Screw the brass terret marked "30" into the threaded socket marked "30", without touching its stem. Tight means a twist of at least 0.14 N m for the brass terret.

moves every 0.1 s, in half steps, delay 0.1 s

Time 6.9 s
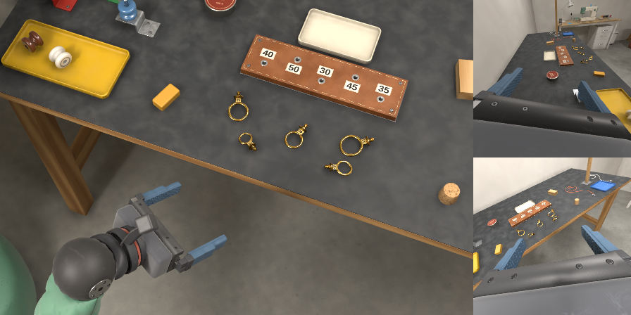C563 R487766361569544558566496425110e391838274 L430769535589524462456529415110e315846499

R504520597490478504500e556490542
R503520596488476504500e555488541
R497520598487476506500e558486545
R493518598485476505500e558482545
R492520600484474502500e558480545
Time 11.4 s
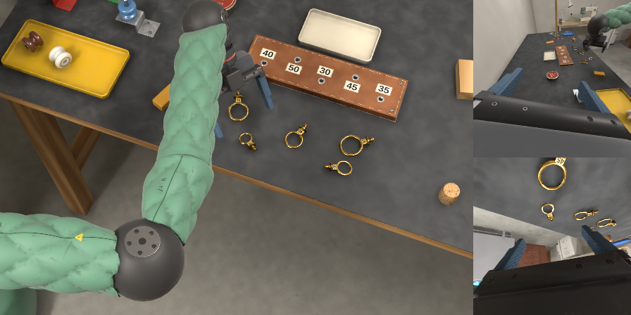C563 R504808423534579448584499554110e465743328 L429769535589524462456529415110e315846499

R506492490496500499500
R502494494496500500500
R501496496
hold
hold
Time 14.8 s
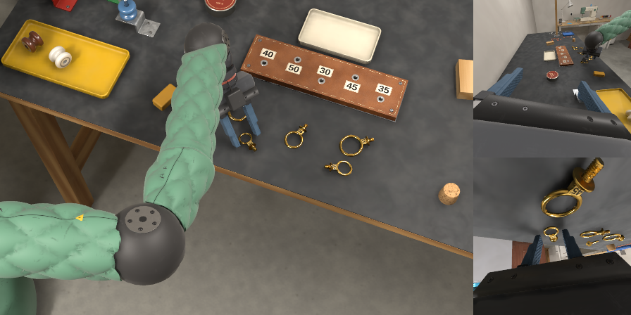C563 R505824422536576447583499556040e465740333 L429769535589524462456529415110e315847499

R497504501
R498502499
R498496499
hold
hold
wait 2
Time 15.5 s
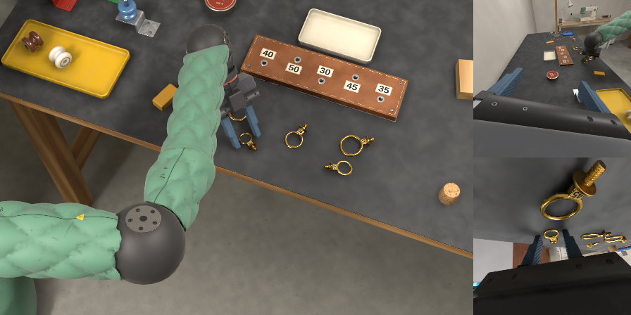C563 R505825422535577446584500555040e465740333 L429769535589524462456529415110e315847499

hold
R497496501500500500460
hold
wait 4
R498488499
R498476499502500501500
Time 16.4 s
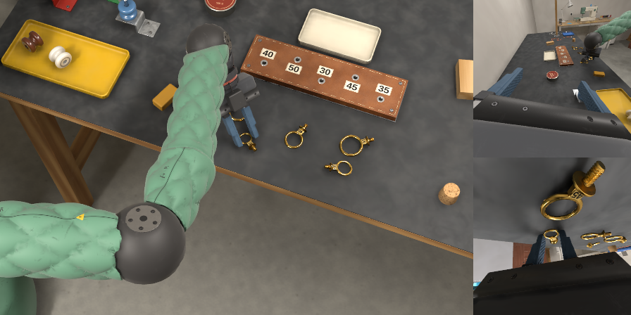C563 R505825422535577446584500555029e465740333 L429769535589524462456529415110e315847499

R504456506509500506500
R512440513516500513500
R525430523527502524500
R535428531537504530500
R543434537547506534500
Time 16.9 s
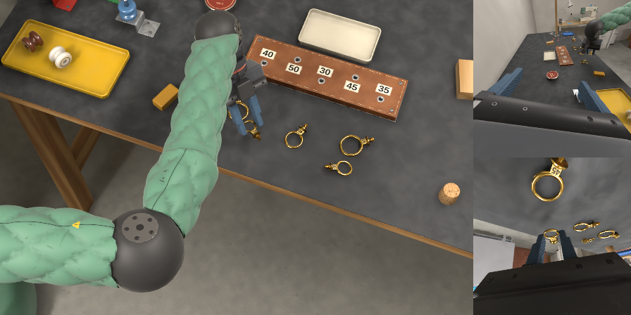C563 R509812425524588458584503554029e465736327 L429769535589524462456529415110e315847499

R546444542552508536500
R548466543557510536500
R549482545562512533500
R548496547564516528500
R548500547564520523500
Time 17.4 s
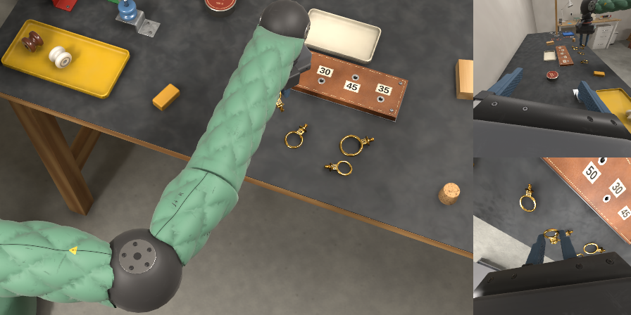C563 R521803436495600500587504550029e464741323 L429769535589524462456529415110e315847499

R548502547565524522500
R547500549564528519500
R547502549562532516500
R547504549561536514500e488574504
R544512546556538510500
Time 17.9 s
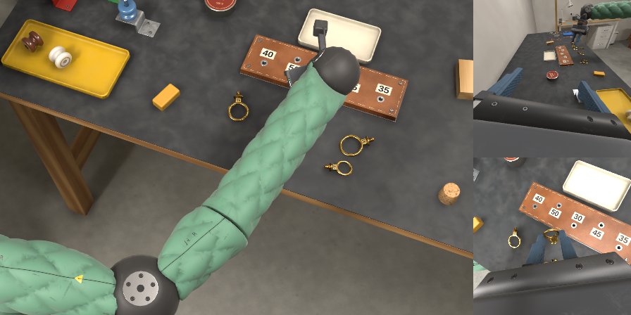C563 R534803448483581556595499530029e462757319 L429769535589524462456529415110e315847499

R542516540551538507500
R530524533538532507500
R519526523526522504500
R507520514514512501500
R500514504
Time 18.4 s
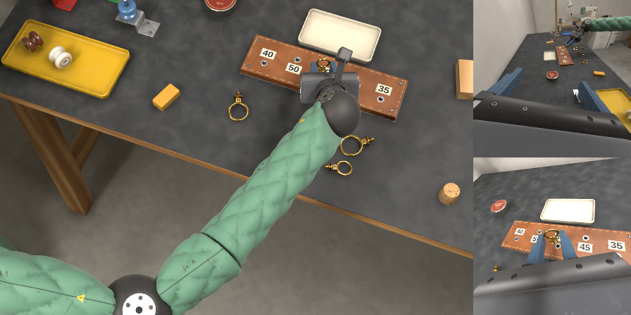C563 R544809458500551586600500500029e458774317 L429769535589524462456529415110e315847499

hold
hold
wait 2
R497498501
R496500500
R496504499
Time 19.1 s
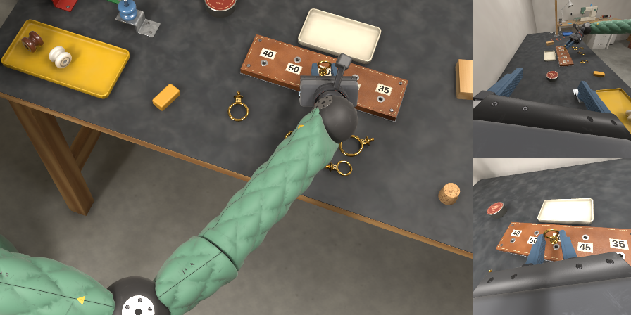C563 R545810458501550587600500499029e458775317 L429769535589524462456529415110e315847499

R496506499
R498506499
R497506501498500499500
R496506499
R496504500
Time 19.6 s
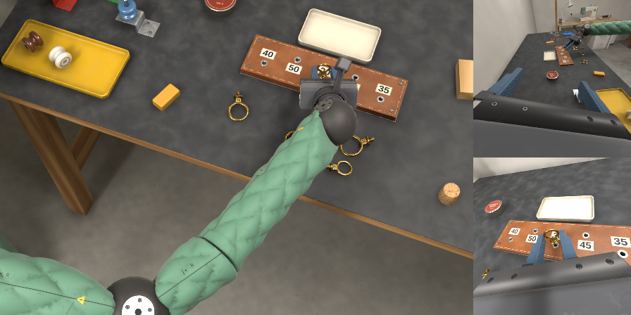C563 R545813458501551586600500499029e457776317 L429769535589524462456529415110e314847499

R498504499
R497502501
R496500500
R496500500
R497500501
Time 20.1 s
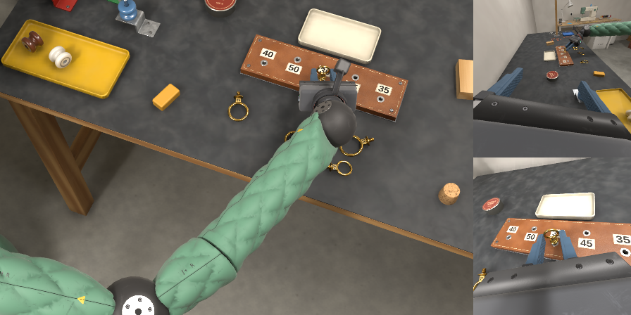C563 R545815458501551586600500499029e457777317 L429769535589524462456529415110e315847499

R497500501
R496496500
hold
hold
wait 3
R496496500500516500500
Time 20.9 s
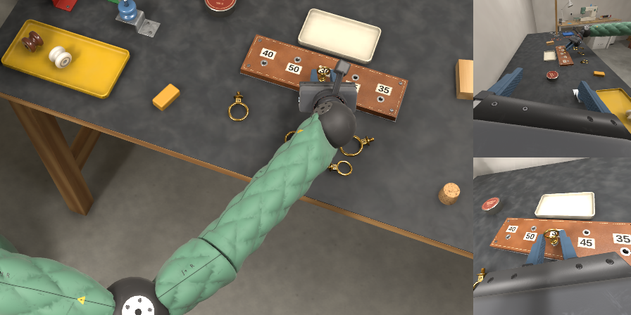C563 R545815457501551586600500499029e457777317 L429769535589524462456529415110e314847499

R496498500500532500500
R496498500498540499500
R496498500499538502500 L497498501
R496498500499534502500
R496498500499530502500
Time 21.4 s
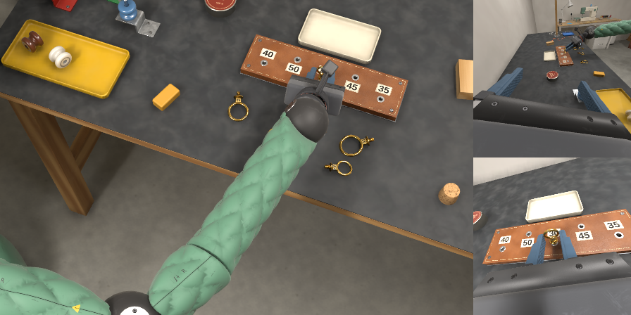C563 R545815458526550582595499470029e458770310 L429769535589524462456529415110e314846499

R495496502499524502500e505482509
R495492502
R495490502502504501500e497522512
hold
R496490500
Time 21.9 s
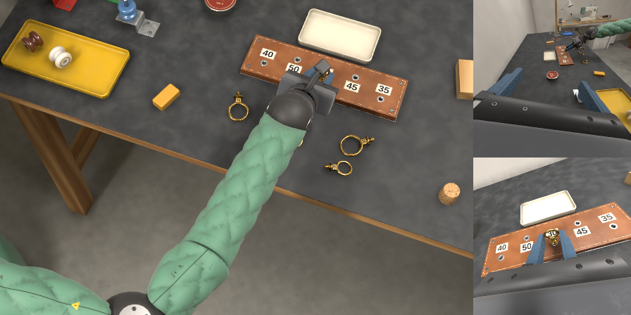C563 R545815458537551578590500457029e458766308 L430770535589525462456529415110e315847499

R496490500500500500500
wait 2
R496494500
hold
R496494500500500500500
hold
R496496500
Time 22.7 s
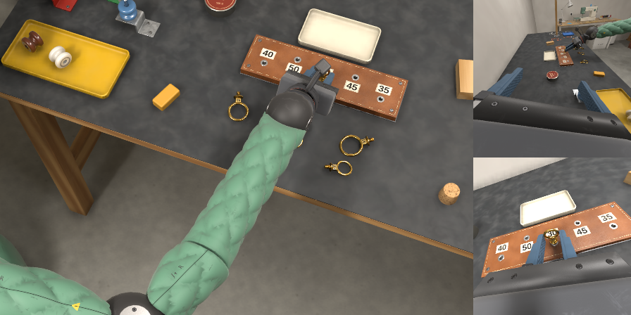C563 R545815458537552577590500457029e458765308 L429769535589524462456529415110e314847499

hold
hold
hold
R496496500500500500515
hold
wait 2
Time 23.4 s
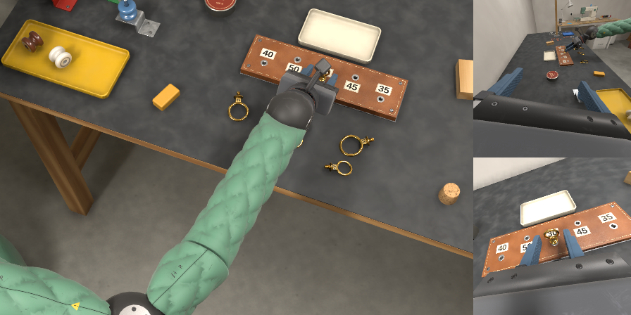C563 R545815457537552577590500457044e458765308 L429769535589524462456529415110e315847499

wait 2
R496494500491494494500
R496490500479488487500
R497490503466478482500
R499494502456472480500
R499494502452466481500
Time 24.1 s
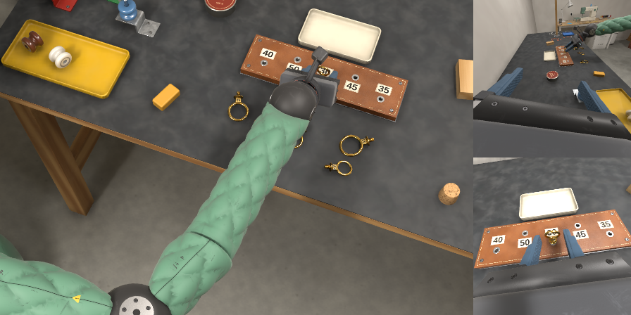C563 R545815458533564570594481472044e461760312 L429769535589524462456529415110e314847499

R498494499452464481500
R497496501453462483500
R498496499454460486500
R497494503455456488500
R497496501454454490500
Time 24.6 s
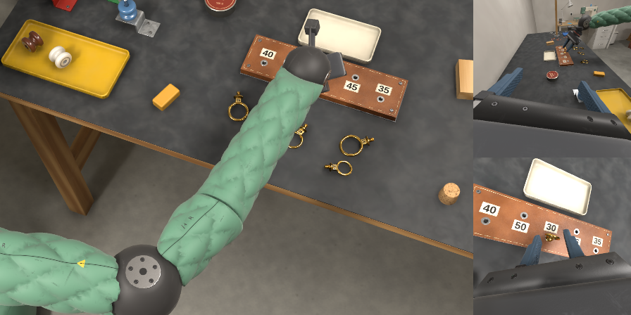C563 R545815458522585548592465519044e464752325 L430769535589524462456529415110e315847499

R497496501455454493500
R497498501458452496500
R496498500461450500500
R496498500463450500500
R496496500462448504500
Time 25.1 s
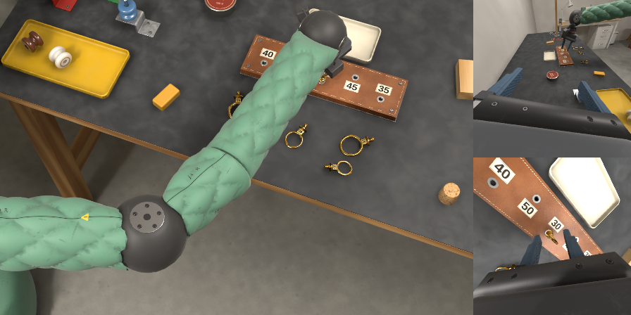C563 R545815458509597521570479568044e465746344 L430769535589524462456529415110e315847499

R494498498465452507500
R494496500472458506500
R496496499481470505500
hold
R496498499496496500500
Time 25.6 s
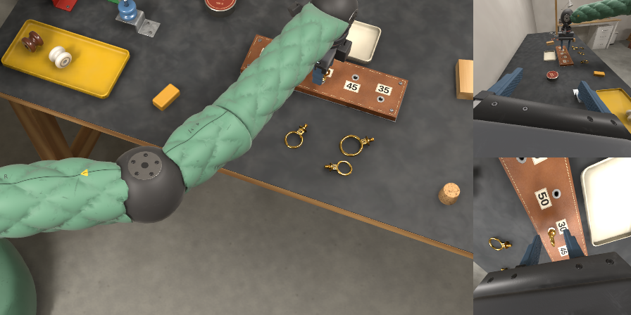C563 R544815458500600501545499589044e464744358 L429769535589524462456529415110e315847499

hold
hold
R500498500
R500500500500500500460
R498500499500500500460
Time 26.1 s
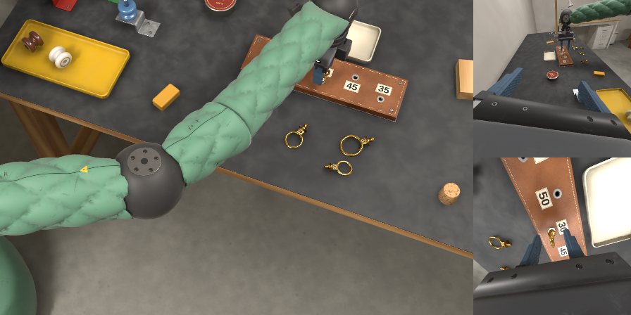C563 R545816458500600500545500589043e463744360 L429769535589524462456529415110e314847499

R498498499500500500460
R498496499500500500479
hold
hold
hold
hold
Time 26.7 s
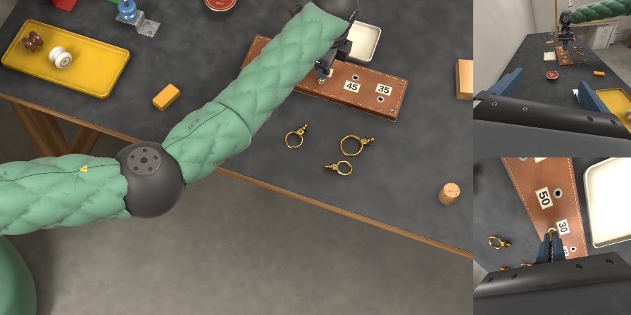C563 R545816458500600500545500589004e463744360 L429769535589524462456529415110e315847499

R497496501500542500500
R497496501500586500500
R497496501500604500500e493504534
R497496501500606500500
R497496501500606500500
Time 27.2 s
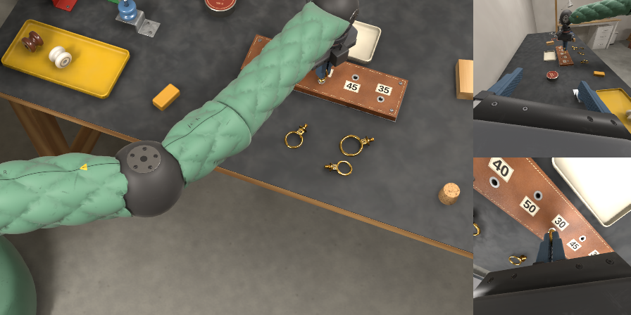C563 R545816458500600500587500550004e463743361 L429769535589524462456529415110e315847499

R497496501501606498500
R497496501501606498500
R497496501500606500500
R497496501500604500500
R497496501500606500500
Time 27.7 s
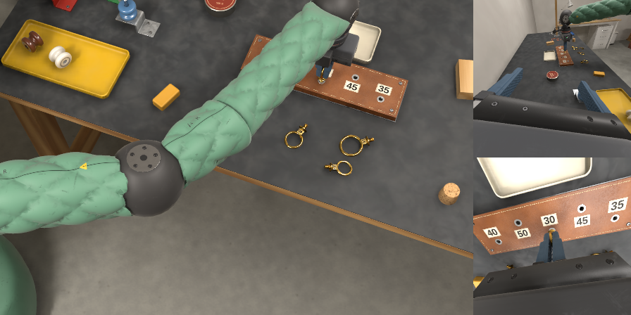C563 R545816458500600500590500457004e463743361 L429769535589524462456529415110e314846499

R497496501500606500500
R497496501500606500500
R497496501500604500500
R497496501500606500500
R497496501500606500500
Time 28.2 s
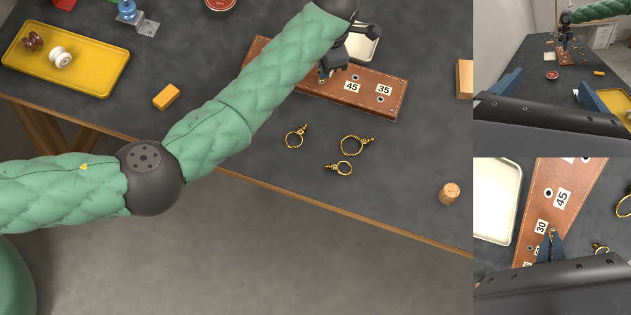C563 R545816458500600500506500400004e463743361 L429769535589524462456529415110e314846499

R497496501500604500500
R497496501500608500500e493504534
R497496501500606500500
R497496501500608500500
R497496501500606500500
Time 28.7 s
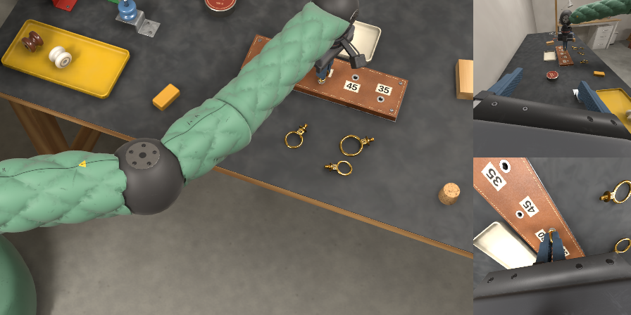C563 R545816458500600500421500439004e463742361 L429769535589524462456529415110e314846499

R497496501500604500500
R497496501500604500500
R497496501500606500500
R497496501500596500536
R497496501501562498500
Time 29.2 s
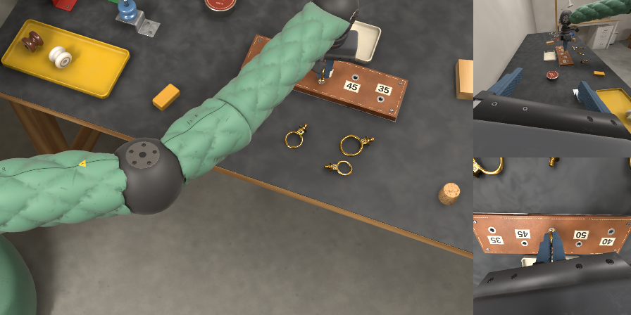C563 R545816458500600500404500527004e463741361 L429769535589524462456529415110e314846499

hold
R497496501500504500500
hold
hold
hold
hold
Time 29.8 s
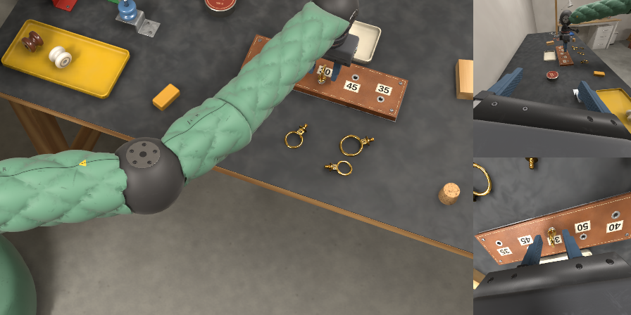C563 R545816458500600500407500538040e463741361 L429769535589524462456529415110e314846499

R498496499
hold
hold
R496496500500454500500
R496496500500408500500
R496496499500386500500
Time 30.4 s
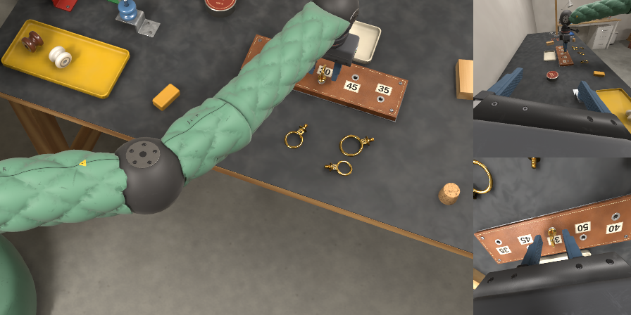C563 R545816458500600500401500516040e463742361 L429769535589524462456529415110e314846499

R498496499500388500500
R498496499501386498500
R496496500501386498500
R496496499500386500500
R498496499500386500500
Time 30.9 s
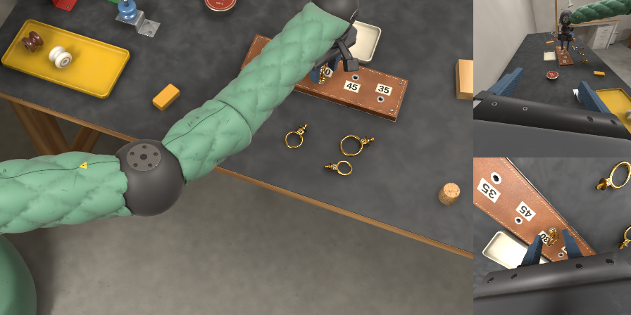C563 R545816458500600500436500423040e463743361 L429769535589524462456529415110e314846499

R498496499500388500500
R496496499501386498500
R496496499501388498500
R496496499500384500500
R496496500498384499500e492506536
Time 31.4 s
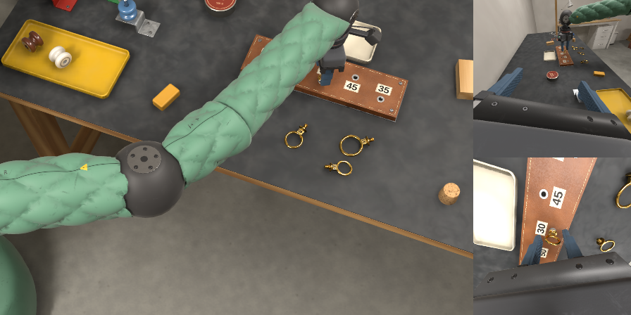C563 R545816458500600500534500406040e463743361 L429769535589524462456529415110e314846499

R496496500500388500500
R498494499500388500500
R498498499501388498500
R498498499501386498500
R496496499500384500500
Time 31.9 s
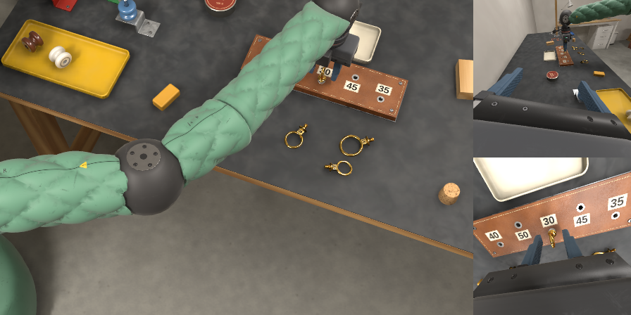C563 R545816458500600500596500471040e463743361 L429769535589524462456529415110e314846499

R496496499500388500500
R496496499500386500500
R496496499500386500500
R497496501500388500500
R498496499500388500500
